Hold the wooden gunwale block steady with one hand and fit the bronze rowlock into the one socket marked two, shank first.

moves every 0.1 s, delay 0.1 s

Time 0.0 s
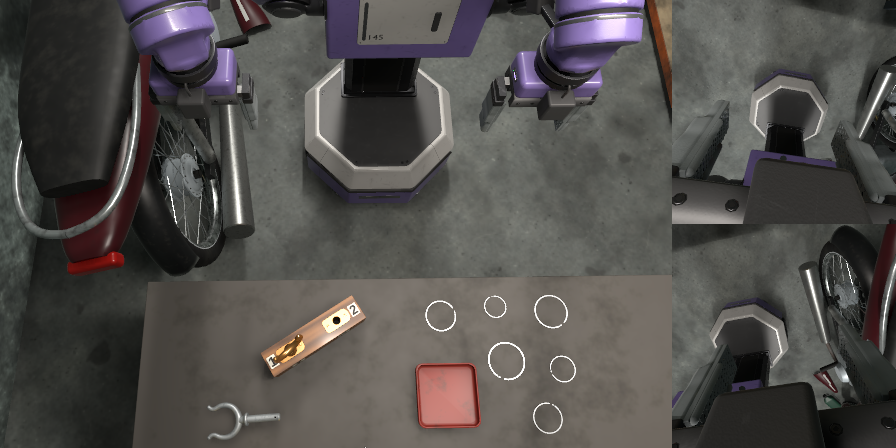C573 R456657337500600500400500499094e452647408 L563659337500600500400500499094e587646406

hold
R501503495498499499500 L496504496498502501500
R503507487495497498500 L490510489495505503496
R506513476491494497500 L483518480491509505500
R508517467488492496500 L476523472488512506500
R510519462486491495500 L473527467486514507500
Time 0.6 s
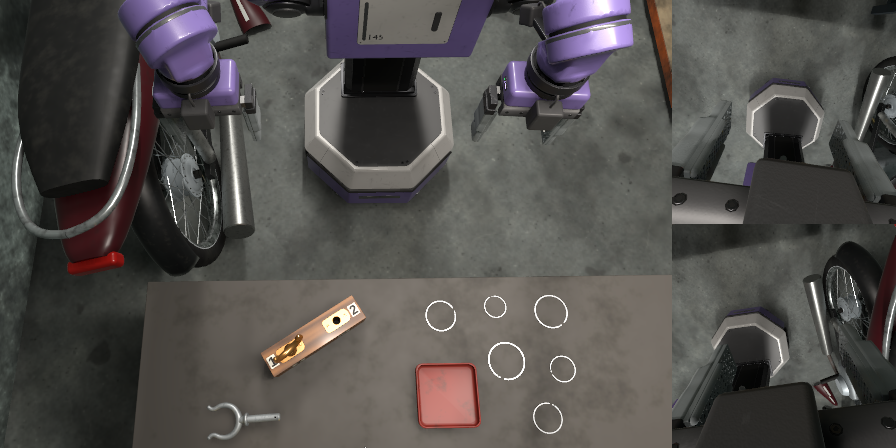C573 R458660331502600493400502494094e448649406 L559663333496600493400496506090e588646407

R510519460485491495500 L472528466484515508495
R511519460484491494500 L471528466484516508500
R511519460484491494500 L471528467484516508500
R511519460484491494500 L470528467484516509500
R511520460484491494500 L470528467484515509495
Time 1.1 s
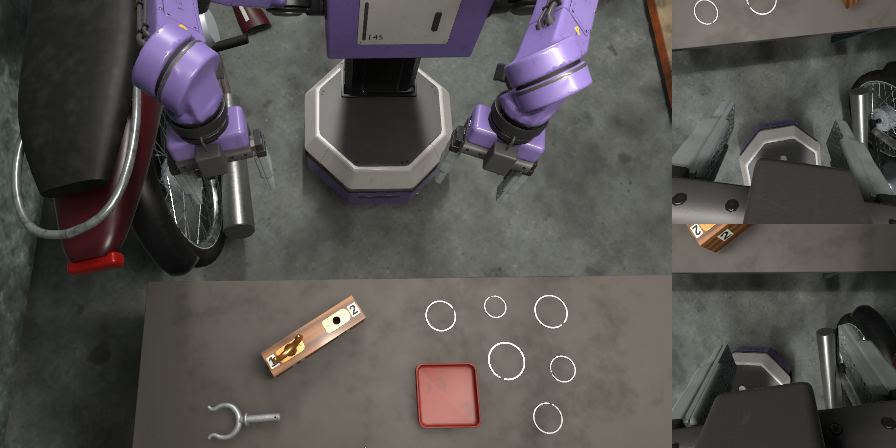C573 R462669314513595472403507479094e439658400 L546676318480595474406489531085e588645407

R511519460484491495500 L471527467484515509500
R511519461484491495500 L471527468484515508500
R510519461484490495500 L470527468485515509500
R511519461484490494500 L470528468485515509495
R511519460484490494500 L470528468485515509500
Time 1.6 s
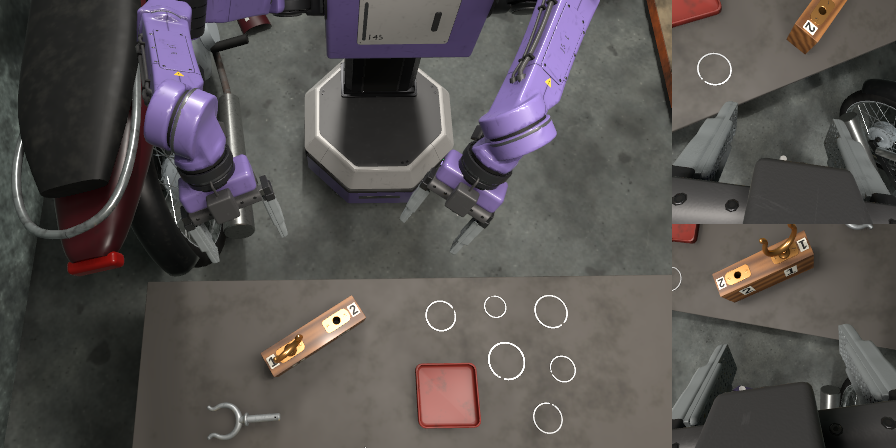C573 R467678296525585453407507463094e434668394 L533688303461583461417487555075e589648402

R511519461484491495500 L470527469484515509500
R511519461484491495500 L470527469484515509500
R510519462484491495500 L470527469484515508496
R509518463485491495500 L471526470485515508500
R509517466486492495500 L474524473486514508500
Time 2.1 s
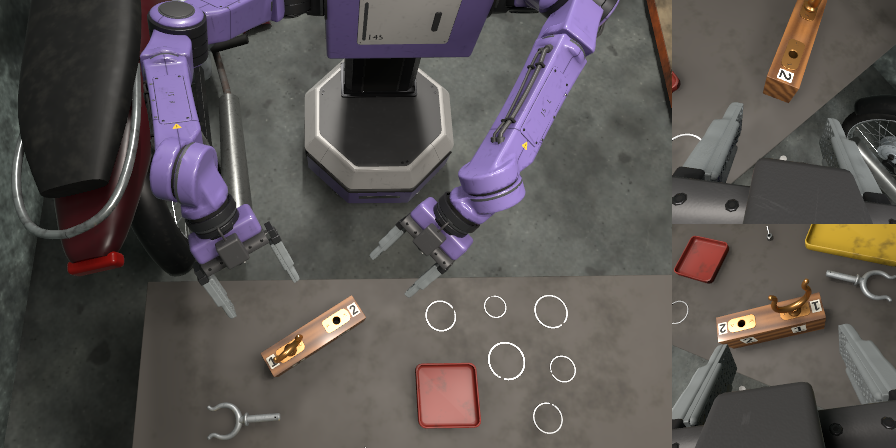C573 R472686279539569440414504449094e432678388 L519701290441567455435493575071e591658390

R508514472488493496500 L479519478489511507500
R507510478491494497500 L484515483491508506500
R505506486494496498500 L489509489494505504500
R502503493
L499501498499501501500
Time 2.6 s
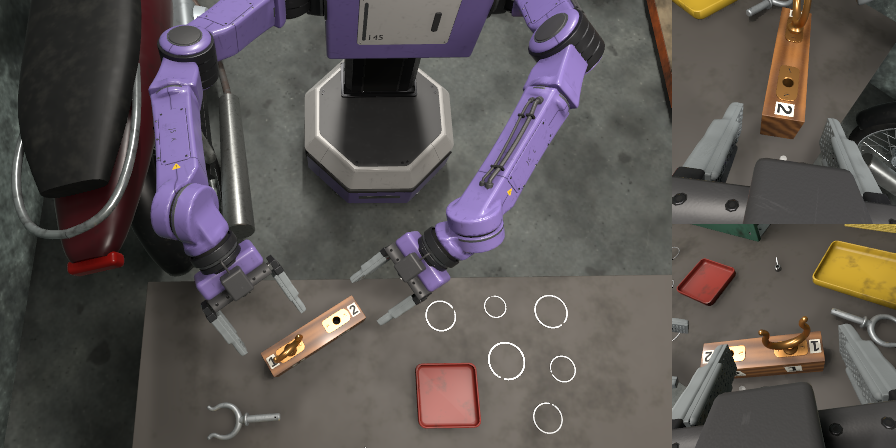C573 R475691268549558435420501441094e435686383 L511708281429555455447500585071e591673379

R501500500499500500500
hold
L500500500
R500500500500500500496 L500500500500500500496
R501503499 L496506499
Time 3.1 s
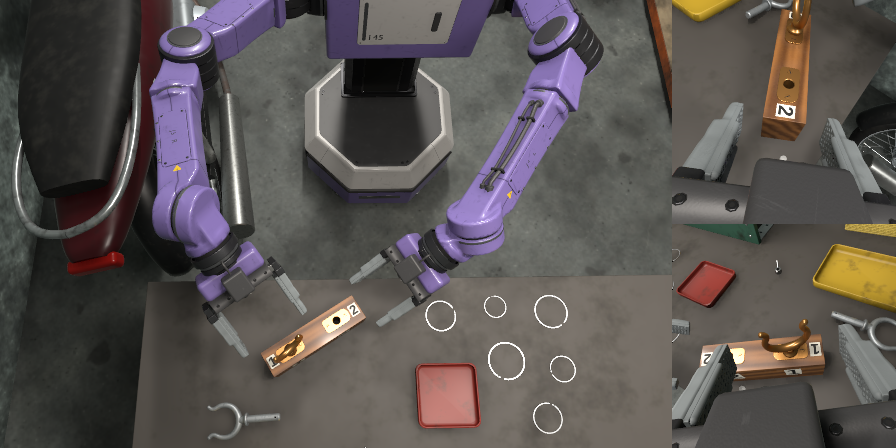C573 R475691268549557434420500441093e435686382 L511708281429555456447500585069e591674379

R504507495500500500494 L491517496500499500497
R507514491 L487527493
R510519487500500500496 L486531491500499500492
R512522485 L489525493
R512523485 L494514497500500500460
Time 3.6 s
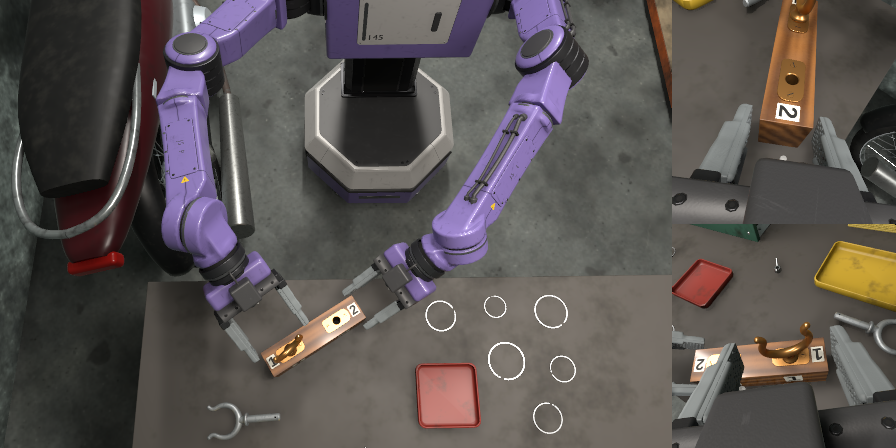C573 R477696264549557434420500440080e437688380 L507717278429555455446500584056e587679376

R510520487 L498504499500500500460
R508515490500500500493 L500502500500500500490
R505509493 L500502500500500500490
R502505497 L500502500500500500490
hold
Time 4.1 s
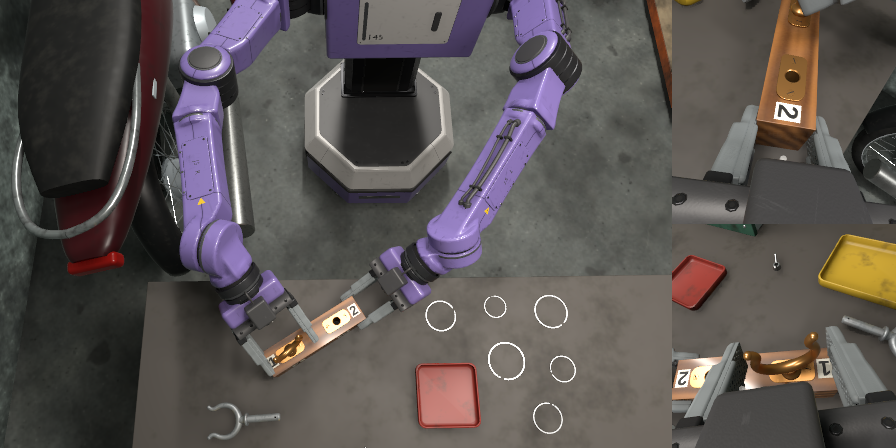C573 R481704259549557434420500440073e443692376 L506719278429554455446500584045e586682375

R500501500
hold
R500500499500500500460
R500500499500500500460
R500500500500500500460
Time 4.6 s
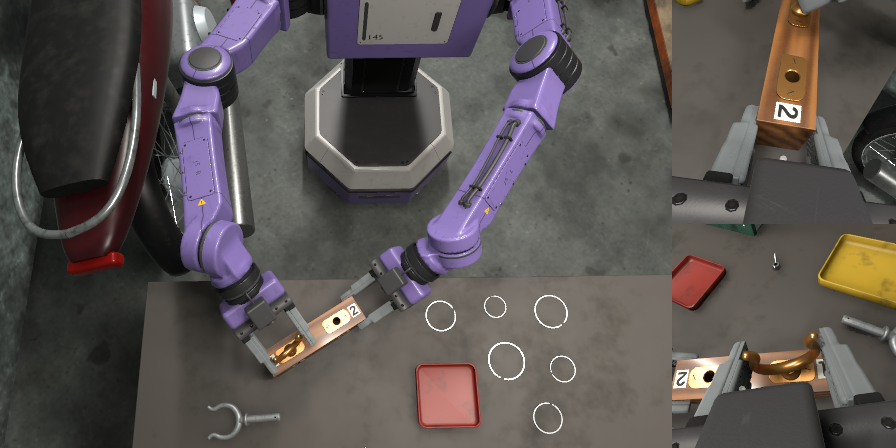C573 R481704259549557434420500440059e443692376 L506719278429554455446500584045e586682375

R500500500500500500490
R500500500500500500490
R500500500500500500490
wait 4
R500495500
R500489500
R500478500
R501471499500501500500
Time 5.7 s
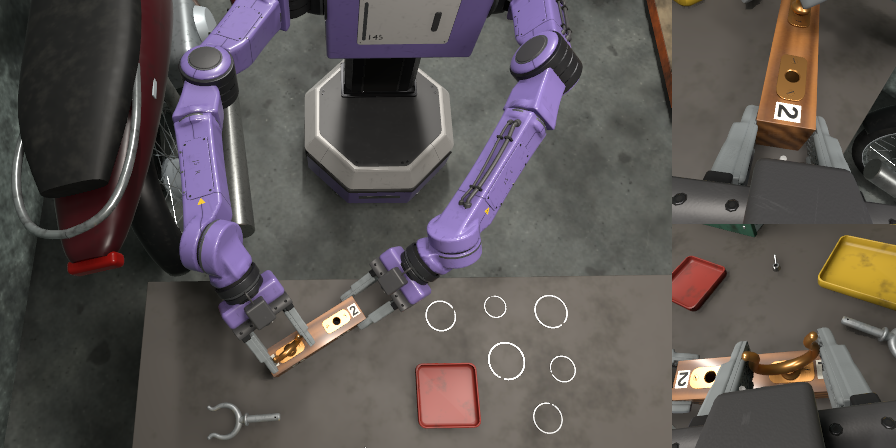C573 R481703259549557434420500440059e443691376 L506719278429554455446500584045e586682375

R501466499500502500500
R500466500500504500500
R499471500500505500500
R500478500500506500500
R504486502500507500500
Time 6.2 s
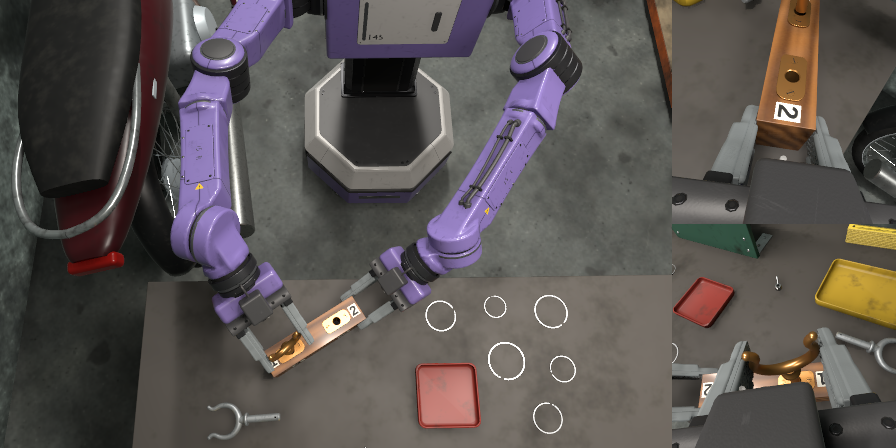C573 R481689259546557432417500444059e450685376 L506719278429554455446500584045e586682375

R510491506500507500500
R520495513500508500500
R529499518500507500500
R529502519500506500500
R523503515
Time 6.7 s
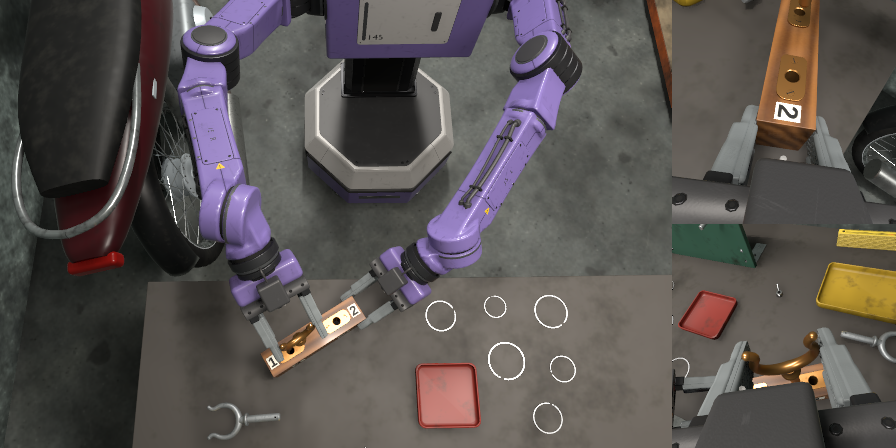C573 R487685263538557427411500454059e445681379 L506719278429554455446500584045e586682375

R517504511500502500500
R520506511501501500500e496512497
R519505510500502500500e497534487
R515506509500503500500e502553479
R508506506500505500500e507553481
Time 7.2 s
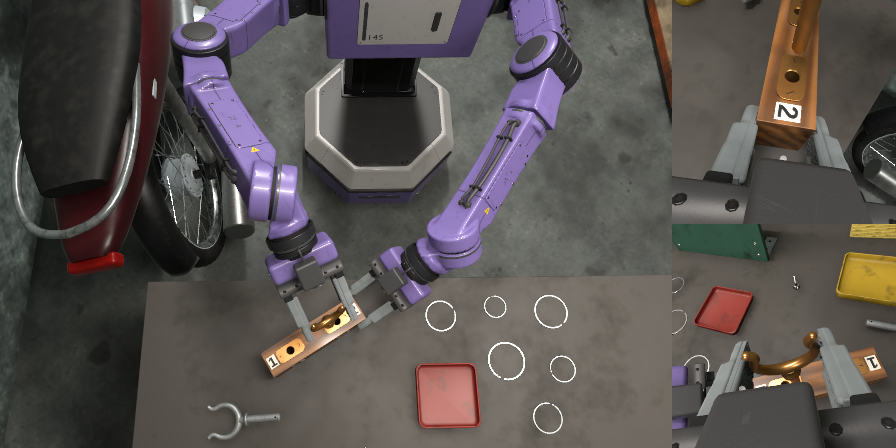C573 R498687269535558426410500457059e442683380 L506719278429554455446500584045e586682375

R503506504500505499500e507540488
hold
hold
hold
hold
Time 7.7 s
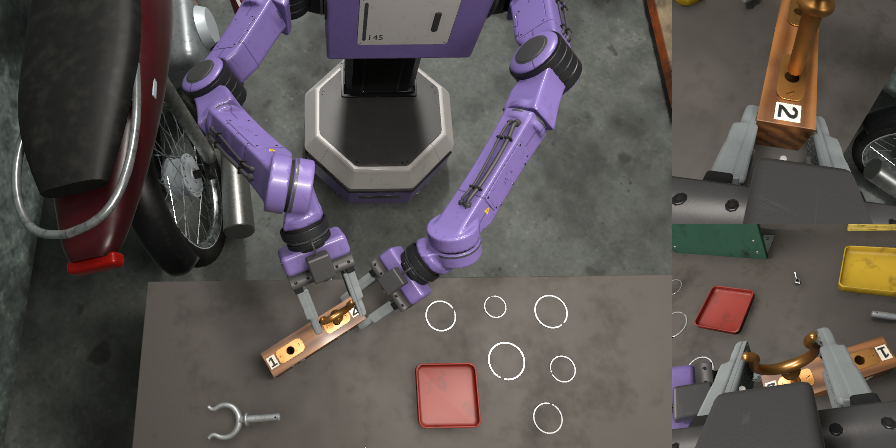C573 R500689271531557424408500462059e444698375 L506719278429554455446500584045e586682375

R500501500
R500502500
R500504500
R500506500
R500507500
R500507500
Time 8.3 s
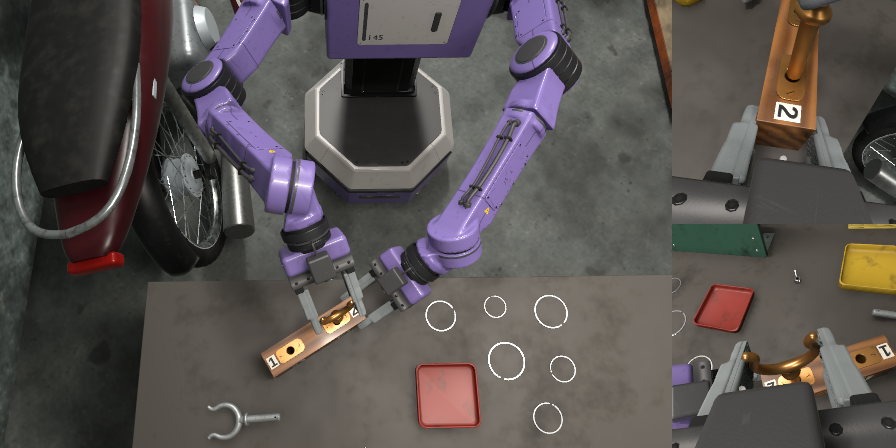C573 R500690271531557424408500462059e443699375 L506719278429554455446500584045e586682375

R500505500e500508499
Re501507499
R500501499
hold
hold
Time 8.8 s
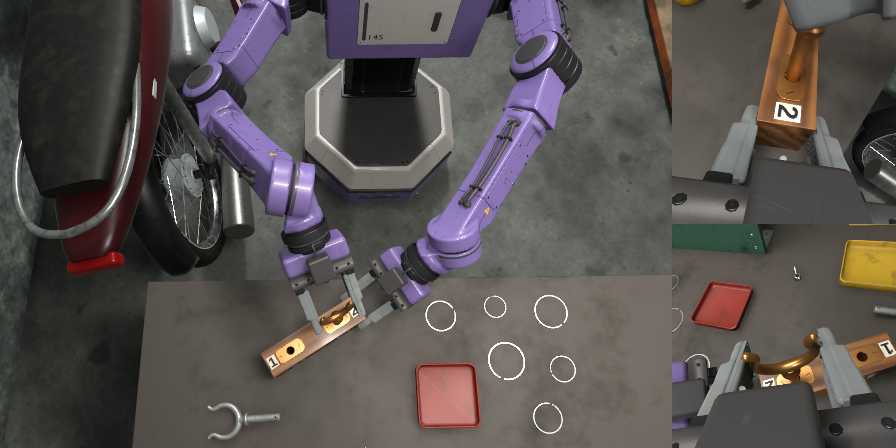C573 R500692271532557424408500462059e443702374 L506719278429554455446500584045e586682375

hold
R500508500
R500516500e498517500
R500523500e498524500
R500524500e499524500 Le500501500
R500520500e498518501
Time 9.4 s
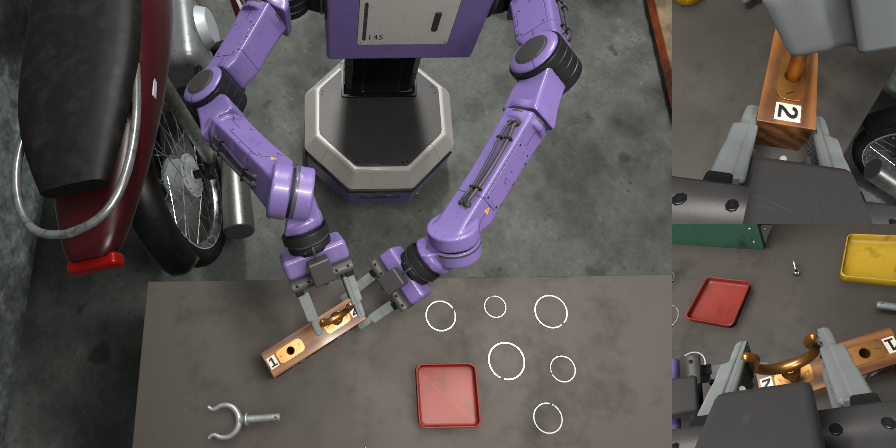C573 R500697271532557424408500462059e443706374 L506719278429554455446500584045e586682375

R500516500e499515501
R500513500
R500510500
R500505500
R500502500500500500515
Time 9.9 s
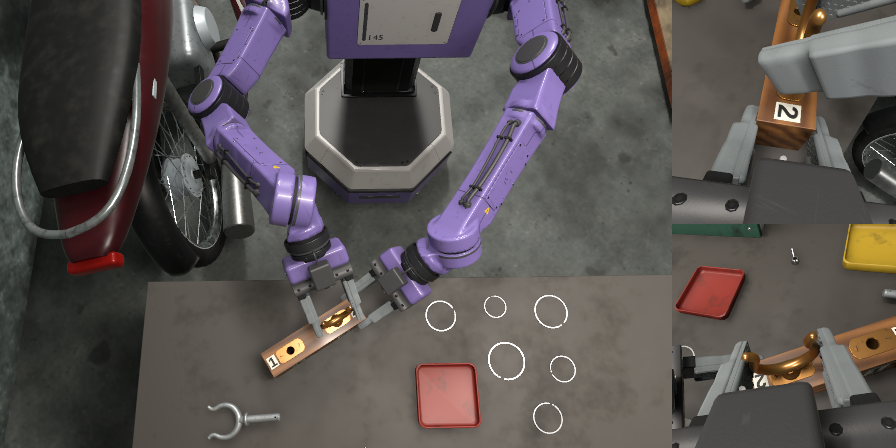C573 R500703271532557424408500462059e442712374 L506719278429554455446500584045e586682375

hold
hold
hold
R500499500 L500502500500500500525
R499495503
R497489509 L500501500
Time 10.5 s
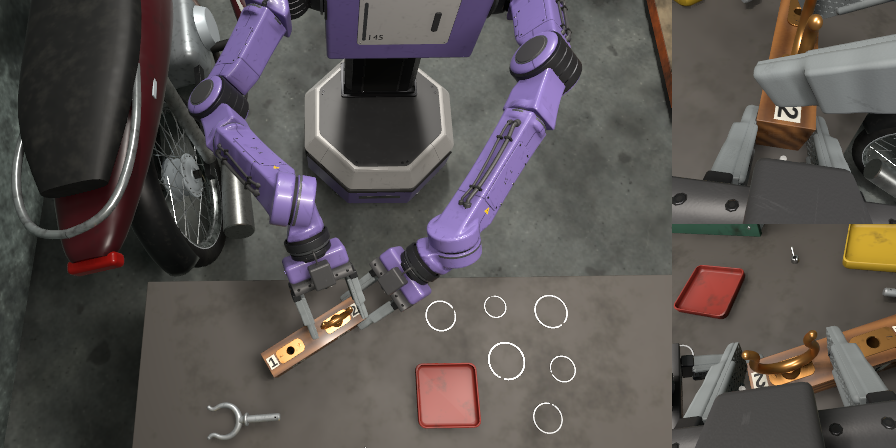C573 R500704271532557424408500462074e442713374 L506719278429554455446500584045e586682375

R492476518 L503496502
R489464526 L507489505
R486455532 L515475510
R486452535 L521464515
R487454533 L525461516
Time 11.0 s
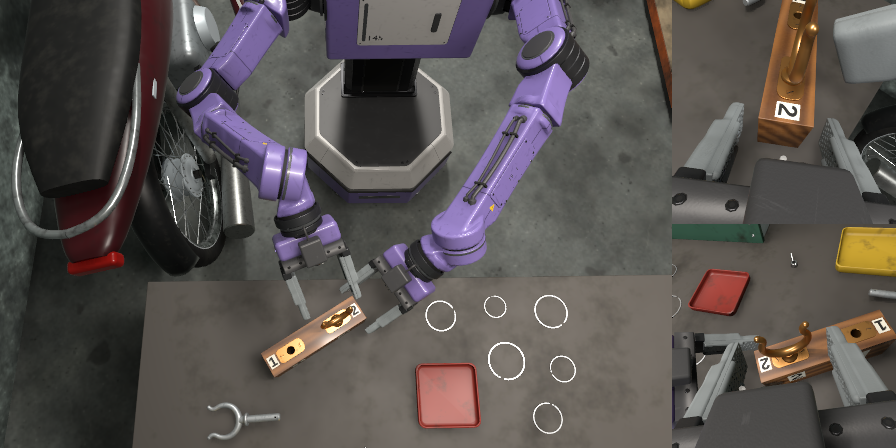C573 R496692279531557424408500462074e437708377 L508716279429554455446500584070e589678377

R489460528 L525464516
R492471521 L521471513
R494481514 L516478510
R497490507 L509488506
hold
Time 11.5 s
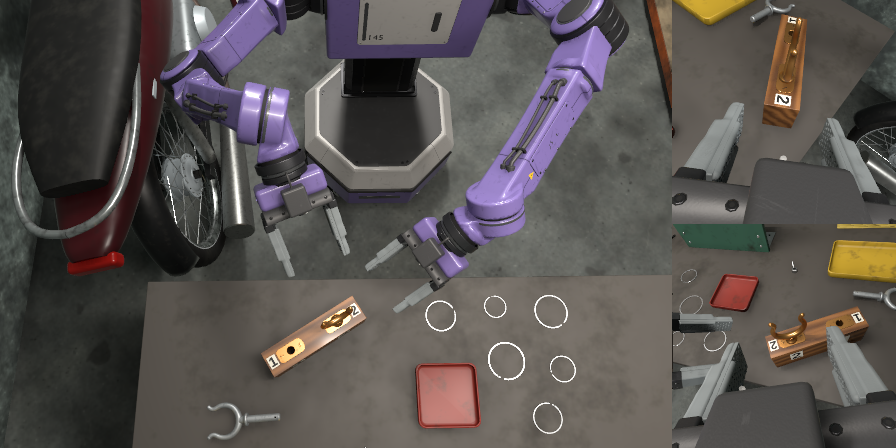C573 R492676291531557424408500462074e432700381 L518701286429554454446500584070e599666383

hold
R500500500
hold
hold
hold
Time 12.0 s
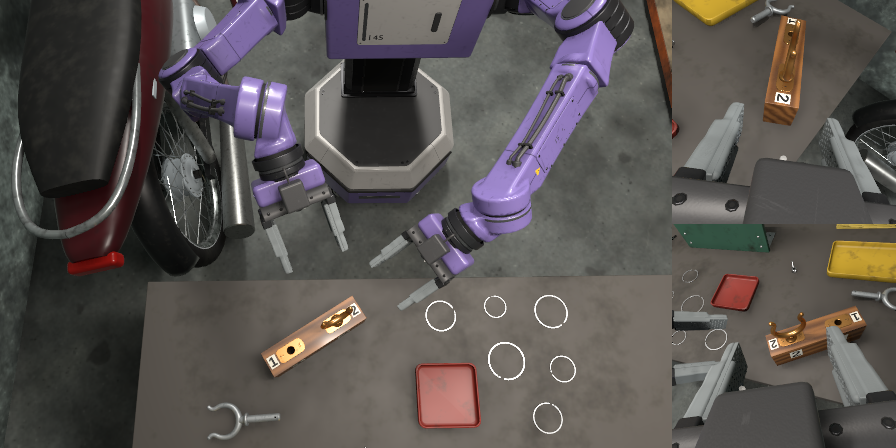C573 R491675292532557424408500462074e432699381 L519700286429554455446500584070e599666384

hold
hold
hold
hold
hold
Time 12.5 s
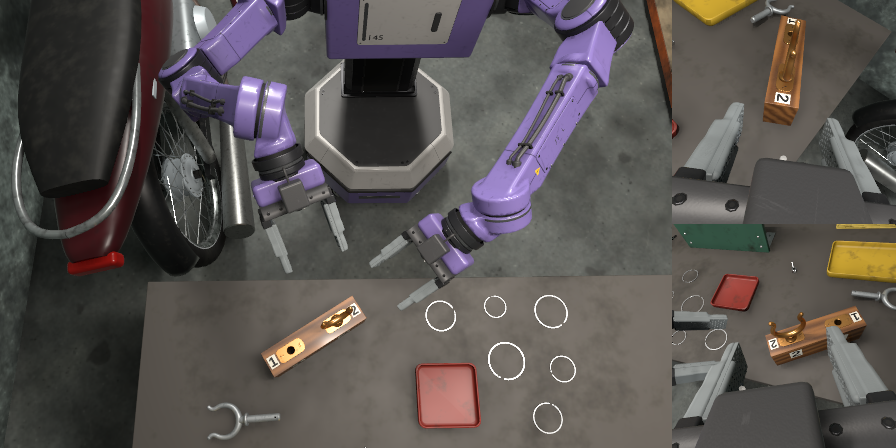C573 R491675292532557424408500462074e432699381 L519700286429554455446500584070e599666384

hold
hold
hold
hold
hold
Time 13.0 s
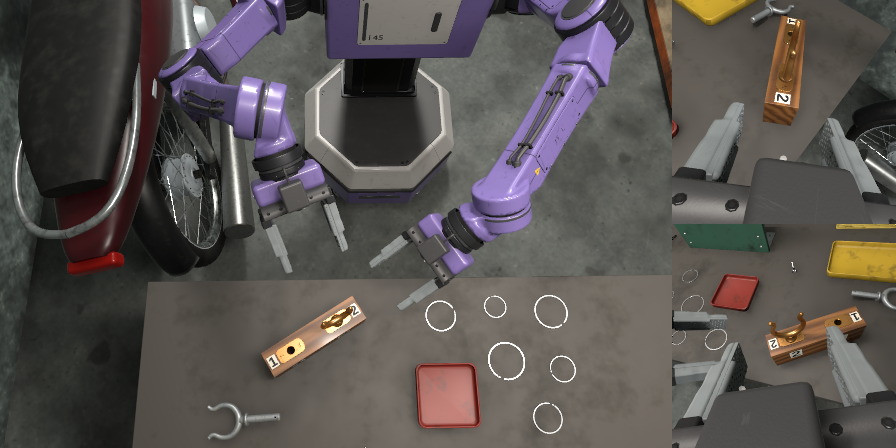C573 R491675292532557424408500462074e432699381 L519700286429554455446500584070e599666384

done
